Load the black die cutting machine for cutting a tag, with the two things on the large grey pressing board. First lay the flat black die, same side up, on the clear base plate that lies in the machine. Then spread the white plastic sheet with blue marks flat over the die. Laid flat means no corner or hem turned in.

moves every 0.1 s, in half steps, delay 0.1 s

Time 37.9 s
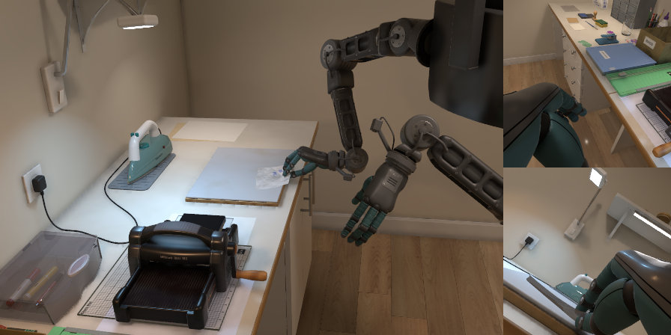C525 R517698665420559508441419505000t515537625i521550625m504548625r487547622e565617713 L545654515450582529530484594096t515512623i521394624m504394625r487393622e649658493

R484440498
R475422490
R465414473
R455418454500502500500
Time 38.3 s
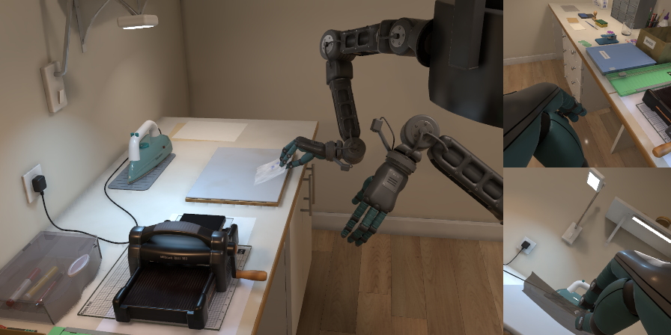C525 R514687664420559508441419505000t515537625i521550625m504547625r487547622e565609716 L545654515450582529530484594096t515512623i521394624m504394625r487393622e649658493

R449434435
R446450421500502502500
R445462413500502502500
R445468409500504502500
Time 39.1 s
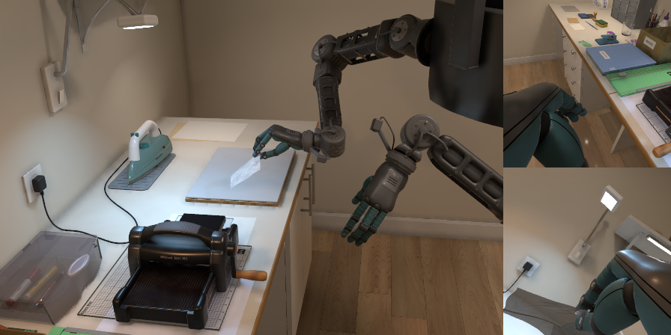C525 R493666634420559511442419508000t515537625i521549625m504547625r487547622e557616707 L545654514450582529530484594096t515512623i521394624m504394625r487393622e649657493

R447470409500502500500
R447472407500502500500
R447478407
R449484405500502502500 L500500500
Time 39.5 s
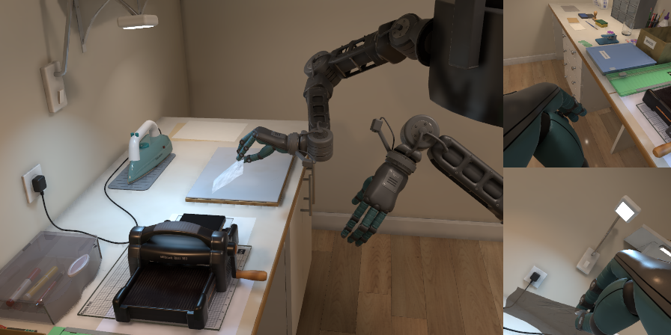C525 R482661616421559513441420509000t515537625i521549625m504547625r487547622e550627694 L545654515450582529530484594096t515512623i521394624m504394625r487393622e649657493

R451488404e467534409
R450492402e469526407
R452498402e473522404
R454506402e480522401
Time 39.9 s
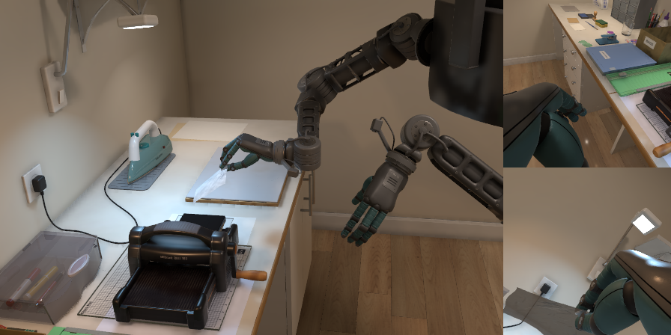C525 R471658597420559514442419509000t515537625i521549625m504547625r487547622e543634676 L545654514450582529530484594096t515512623i521394624m504394625r487393622e649657493

R459514404e486518401
R466524417e493514410
R478540444
R491548471
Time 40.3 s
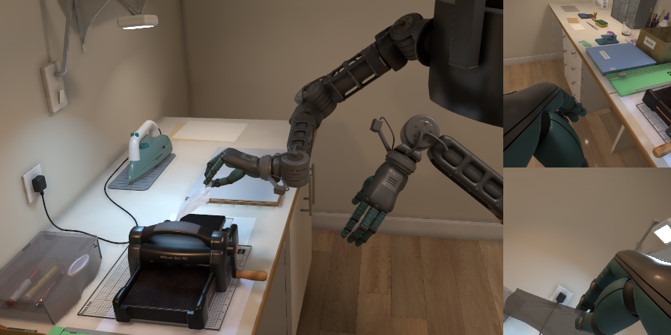C525 R463660578420559514442419510000t515537625i521549625m504547625r487547622e540638656 L545654514450582529530484594096t515512623i521394624m504394625r487393622e649657493

R501550488
R507548493
R511546493
R516544494
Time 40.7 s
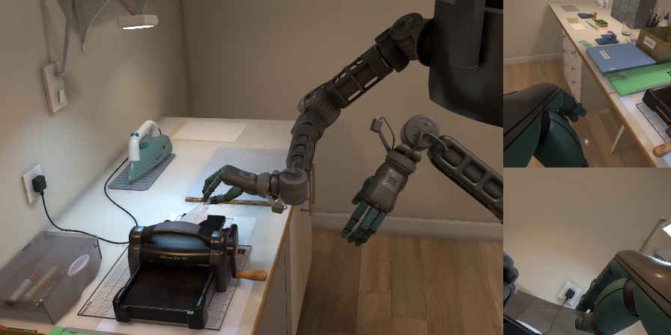C525 R462670573420559513442419509000t515537625i521549625m504547625r487547622e542641650 L545654515450582529530484594096t515512623i521394624m504394625r487393622e649657493

R516544494
R516542494
R512536495e507508487
R510526495
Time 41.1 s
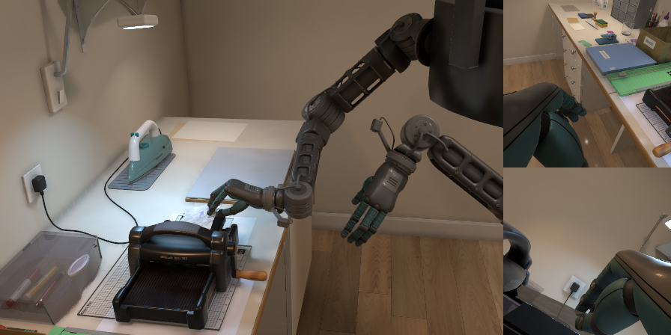C525 R464678572420559513442419509000t515537625i521550625m504547625r487547622e545645647 L545654515450582529530484594096t515512623i521394624m504394625r487393622e649657493

R504514498
hold
hold
hold
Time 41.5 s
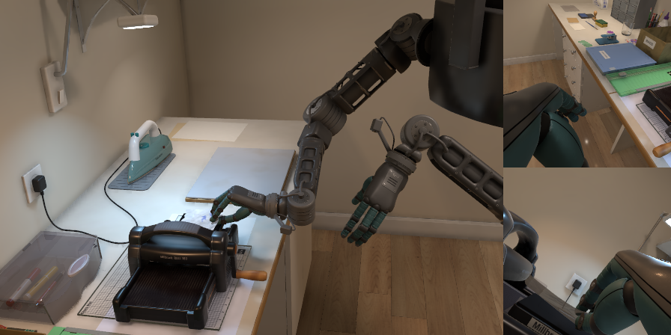C525 R466683571420559513442419509000t515537625i521550625m504547625r487547622e546645645 L545654515450582529530484594096t515512623i521394624m504394625r487393622e649657493

R496500502497500494500t500503499i500499500m500501500r500502500
R494502503497500488500t500493500i500511502m500513502r500508501
R492500503498500480500t500479500i500525502m500526502r498525502
R494500501497500472500t500473499i500529500m500533499r498537501
R496496500495500466500t500478499i499523498m500525498r500527499
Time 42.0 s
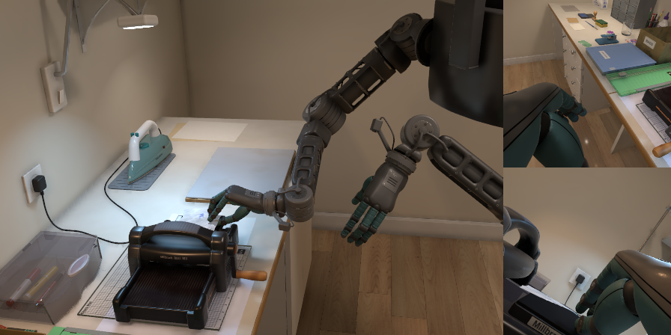C525 R465683572425565513436424510014t515531625i521559628m503560627r487557623e545645647 L545654515450582529530484594096t515512623i521394624m504394625r487393622e649657493

R502500500494500462500t500478499i500514497m500513498r502513498
R508502499494500462500t500479500i500507499r502504498
R514502499495500466500t500479500
R522494496496500476500t500494500
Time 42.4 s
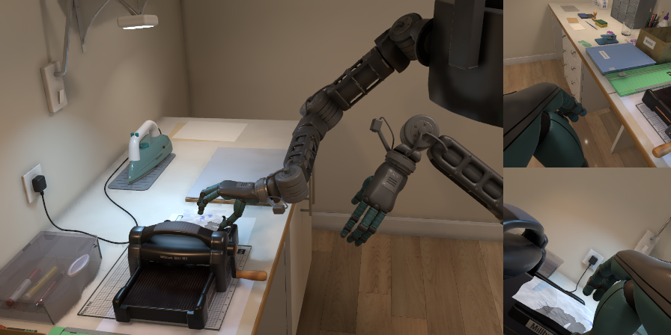C525 R465682572440579510422439513052t515516624i521582625m503584625r487583622e544643649 L545654515450582529530484594096t515512623i521394624m504394625r487393622e649657493

R536488495498498482500e497494510
R551484507e498496524
R556472523t500501500e502498538
R568464534t500504500e507502548
